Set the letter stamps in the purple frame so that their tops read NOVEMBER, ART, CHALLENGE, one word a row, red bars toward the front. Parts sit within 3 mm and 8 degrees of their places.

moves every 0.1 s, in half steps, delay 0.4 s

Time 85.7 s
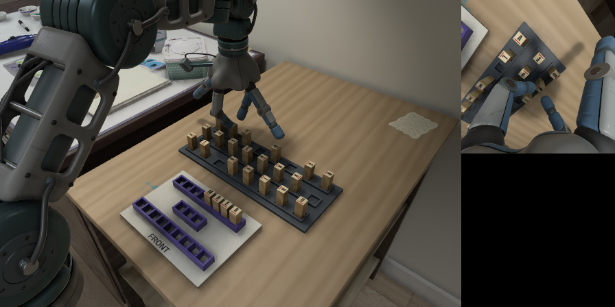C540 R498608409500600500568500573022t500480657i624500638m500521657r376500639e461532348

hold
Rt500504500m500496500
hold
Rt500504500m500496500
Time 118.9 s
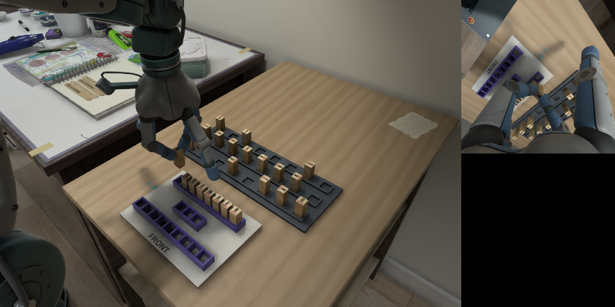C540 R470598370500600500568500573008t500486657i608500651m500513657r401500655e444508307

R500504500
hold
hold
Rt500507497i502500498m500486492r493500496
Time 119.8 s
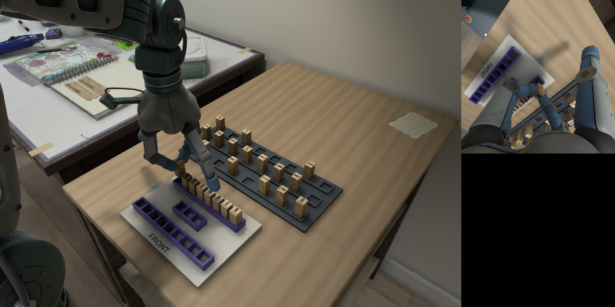C540 R470605370500600500568500573008t500486657i609500650m500513657r399500654e444509309

Ri502500498r494500496
Ri504500497r494500496
hold
hold
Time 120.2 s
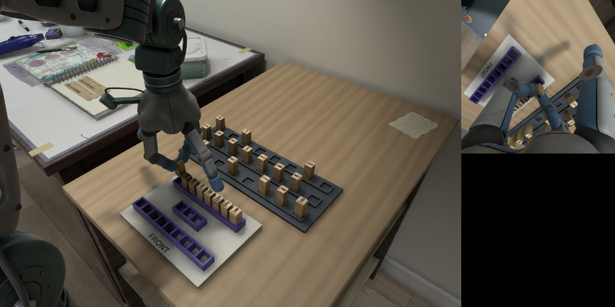C540 R470605370500600500568500573008t500486657i611500648m500512657r391500649e444509309

R499502498
R499506496
R499510496
R499512498
R500512500
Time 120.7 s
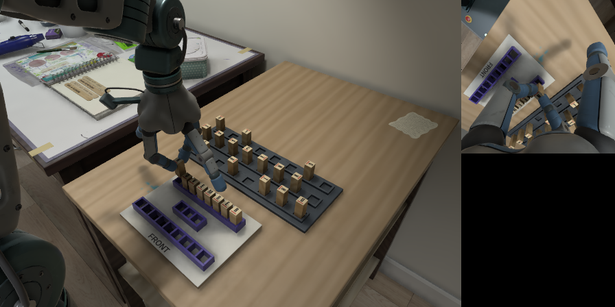C540 R470605370500600500568500573008t500486657i615500646m500512657r385500645e444509309

R500512500
R500510500
R500510500
R500512500
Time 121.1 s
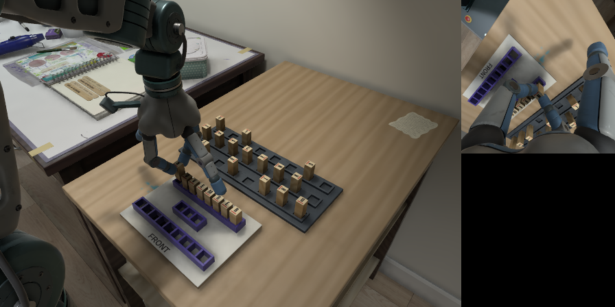C540 R470607369500600500568500573008t500486657i615500645m500512657r385500645e445509310

R500512500
R500512500
R500510500
R500508500
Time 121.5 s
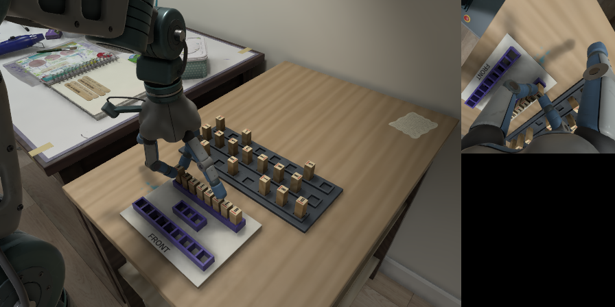C540 R470609369500600500568500573008t500486657i615500645m500512657r385500645e445510311

hold
hold
Rt500506497i503500497m500489494r495500496
Rt500503499i501500499m500496498r498500499
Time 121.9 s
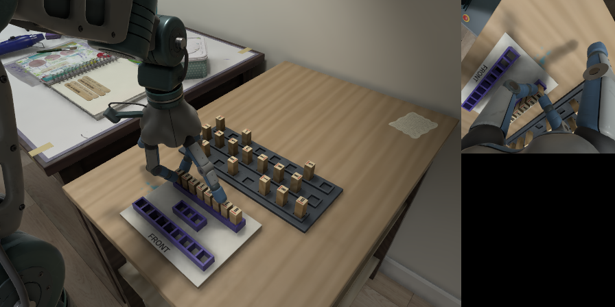C540 R470611369500600500568500573008t500486657i615500645m500512657r385500645e446510312

Rt500499500i499500500m500501500r501500501
Rt500497500m500502500r503500502
Rt500496500i499500501m500503500
Rm500502499r501500500
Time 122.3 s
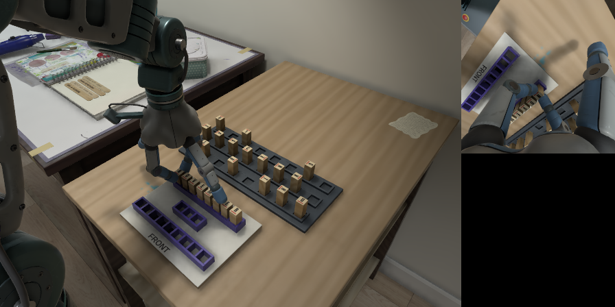C540 R470612369500600500568500573008t500486657i616500645m500513657r383500644e446510312

Rm500502499r501500501
hold
R500498500
R500488500
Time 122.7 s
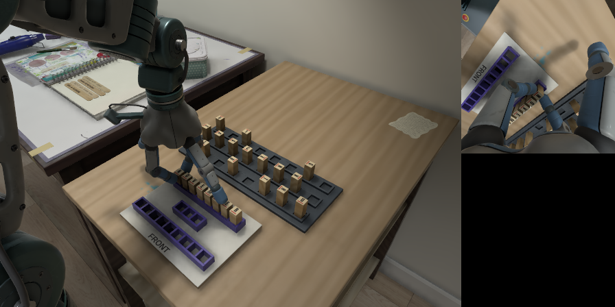C540 R470612369500600500568500573015t500483657i615500645m500516657r383500644e446510312

R500478500
R510468499500510500500i503500498m500501501r497500498
R522464496500524500500t500499500i506500496r495500496
R543476492500548500500i506500495m500502501r494500495
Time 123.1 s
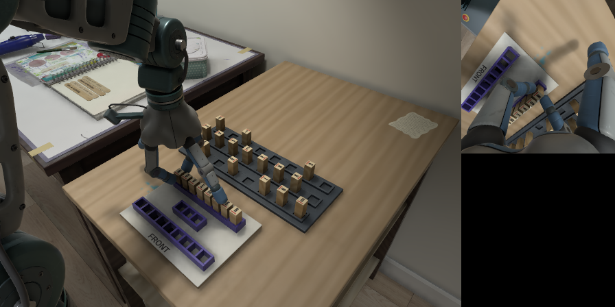C540 R470612369500600500568500573018t500481657i615500645m500518656r383500644e446510312

R561490489500570500500i505500496r495500496
R573500487498582501500i503500497
R573500487500582500500r498500498e531512508
R573500486500582500500
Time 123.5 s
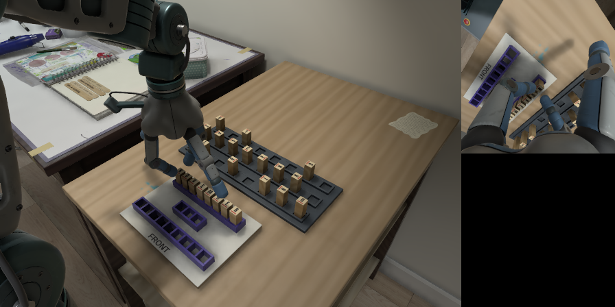C540 R472606369500600500574500567019t500481657i618500643m500519657r382500643e445509310

R575500485500582500500i501500499
R573500487499582498500
R571500488499580498500
R563500486501570498500
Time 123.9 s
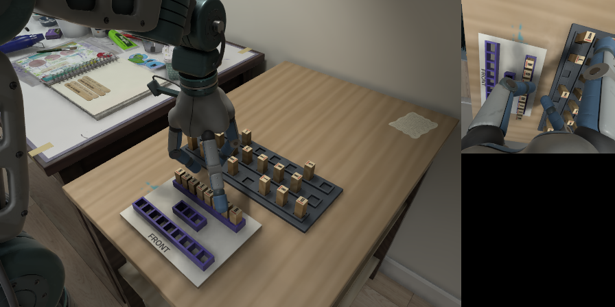C540 R486604367500600500598500518021t500480657i623500639m500520657r377500639e450511311

R551502490501558498500
R534506495500540500500
R520510496500522500500
R508508498499510498500
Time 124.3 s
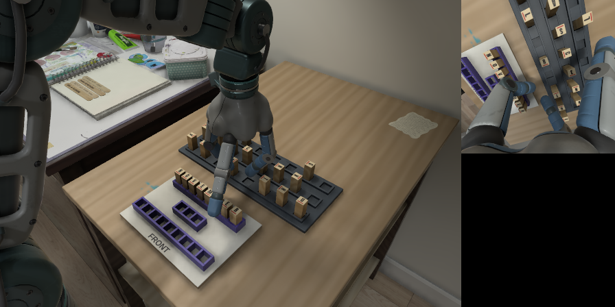C540 R502604364500600500591500459021t500480657i624500639m500520657r376500638e457513314

R502502499
hold
R500500500500498500500
R500500500
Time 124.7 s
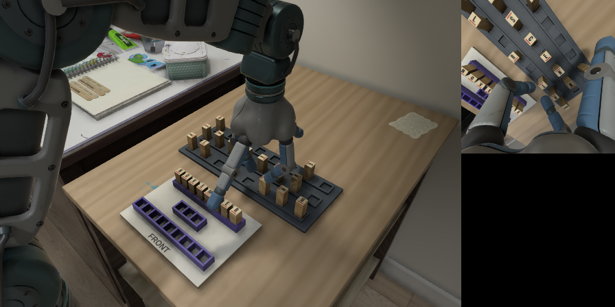C540 R510606362499600500574500433021t500480657i624500638m500520657r376500638e461515316

R506510507
R512524513
R512528511
R505524505
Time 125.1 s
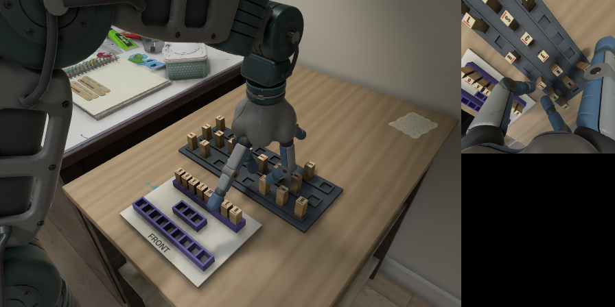C540 R510606362500600500573500431021t500480657i624500638m500520657r376500638e461515316

R500514500
R500506500
hold
hold
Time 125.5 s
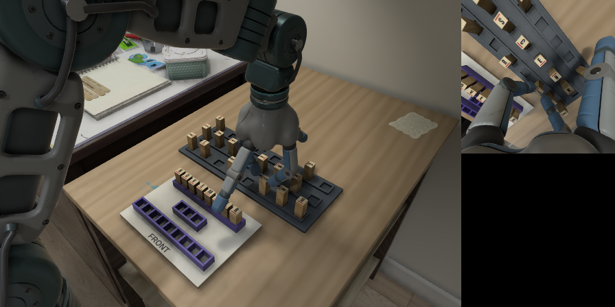C540 R512610364500600500573500432021t500480657i624500638m500520657r376500638e463517318

Rt500505500m500495500
hold
Rt500505500m500495500
hold
Rt500503498m500494497
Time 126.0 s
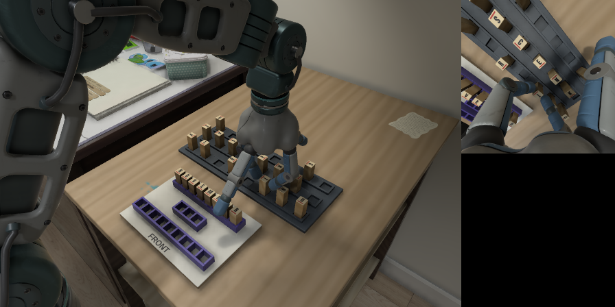C540 R512612364500600500573500432021t500480657i624500638m500520657r376500638e464518319

Rt500507496i497500503m500488494r503500503
Rt500509495i493500506m500484491r507500506
Rt500509495i493500506r507500506
R500496500t500509495i493500506r507500506
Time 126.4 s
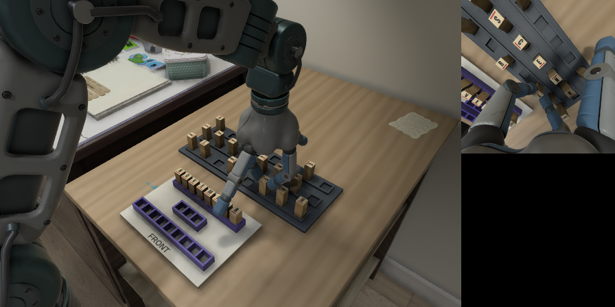C540 R512612364500600500573500432013t500484658i624500638m500517658r376500638e464518319

R500488500i493500505r507500505
R500468500t500509496i493500505r507500505
R500442500i493500505r507500505
R495432497500494500500i493500505r507500505
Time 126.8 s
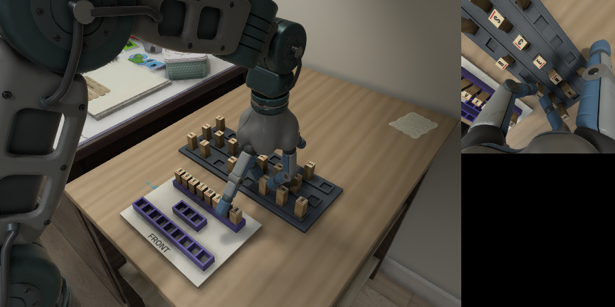C540 R512612364500600500573500432011t500485657i618500644m500515657r382500644e464518319

R488444493500484500500
R475466486500464500500i498500501r502500501e482490472
R458486477500440500500i502500499r498500499
R447496467499424502500
